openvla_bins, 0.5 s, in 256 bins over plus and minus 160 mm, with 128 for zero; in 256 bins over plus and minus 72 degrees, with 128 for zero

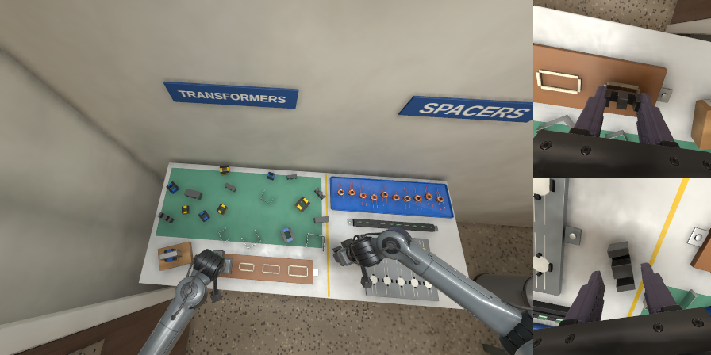R 283 284 832, 0 36 93, -93 35 -13, 49. L -161 321 828, 0 36 93, -100 -7 3, 41. Base. Head 0 69. Camera 1733, 0 -36 -93

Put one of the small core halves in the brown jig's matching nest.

128 136 147 128 127 128 63 129 131 138 127 128 128 150 128 128 128 128 128
